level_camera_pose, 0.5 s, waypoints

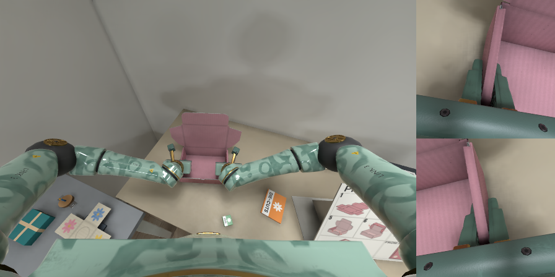R 90 607 320, 4 77 64, 100 0 -7, 9. L -124 604 332, 4 76 65, 100 0 -6, 10. Base. Head 0 52. Camera 635, 0 78 62, 100 0 0
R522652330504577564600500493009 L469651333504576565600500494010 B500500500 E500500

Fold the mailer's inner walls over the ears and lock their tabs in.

R523653330505575566600500493006 L469654333505577563600499493009 B500501500 E502500
